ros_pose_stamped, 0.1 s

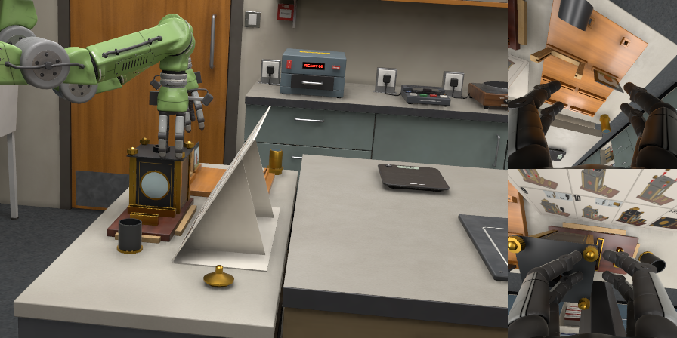R 457 123 171, 0 0 -100, 14 -99 0, 30, tips 18 -23 146, 18 23 146, -18 23 146, -18 -23 147. L 439 468 172, 18 8 -98, -38 92 0, 93, tips 18 54 147, 18 -54 146, -18 -54 147, -18 54 147. Base. Camera 768 -1437 543, -7 97 -25, 99 9 6
right_pose: {position: {x: 0.4570, y: 0.1228, z: 0.1708}, orientation: {x: 0.998, y: 0.070, z: -0.001, w: 0.002}}
right_gripper: {position: 0.0304}
right_thumb: {thumb_x: 0.0180, thumb_y: -0.0230, thumb_z: 0.1463}
right_index: {index_x: 0.0184, index_y: 0.0234, index_z: 0.1465}
right_middle: {middle_x: -0.0184, middle_y: 0.0232, middle_z: 0.1464}
right_ring: {ring_x: -0.0184, ring_y: -0.0234, ring_z: 0.1466}
left_pose: {position: {x: 0.4389, y: 0.4677, z: 0.1720}, orientation: {x: -0.193, y: 0.976, z: 0.020, w: 0.098}}
left_gripper: {position: 0.0927}
left_thumb: {thumb_x: 0.0179, thumb_y: 0.0543, thumb_z: 0.1468}
left_index: {index_x: 0.0184, index_y: -0.0545, index_z: 0.1463}
left_middle: {middle_x: -0.0184, middle_y: -0.0545, middle_z: 0.1466}
left_ring: {ring_x: -0.0184, ring_y: 0.0545, ring_z: 0.1468}
base: {forward: 0.0000, left: 0.0000, turn_left: 0.000}

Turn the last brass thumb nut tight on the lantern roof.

right_pose: {position: {x: 0.4605, y: 0.1149, z: 0.1698}, orientation: {x: 0.954, y: 0.301, z: 0.000, w: 0.002}}
right_thumb: {thumb_x: 0.0180, thumb_y: -0.0232, thumb_z: 0.1463}
right_index: {index_x: 0.0184, index_y: 0.0236, index_z: 0.1465}
right_middle: {middle_x: -0.0184, middle_y: 0.0230, middle_z: 0.1461}
right_ring: {ring_x: -0.0184, ring_y: -0.0233, ring_z: 0.1463}
left_pose: {position: {x: 0.4391, y: 0.4679, z: 0.1719}, orientation: {x: -0.193, y: 0.976, z: 0.020, w: 0.098}}
left_gripper: {position: 0.0930}
left_thumb: {thumb_x: 0.0180, thumb_y: 0.0544, thumb_z: 0.1468}
left_index: {index_x: 0.0184, index_y: -0.0548, index_z: 0.1463}
left_middle: {middle_x: -0.0184, middle_y: -0.0548, middle_z: 0.1466}
left_ring: {ring_x: -0.0184, ring_y: 0.0548, ring_z: 0.1468}
base: {forward: 0.0000, left: -0.0001, turn_left: 0.000}
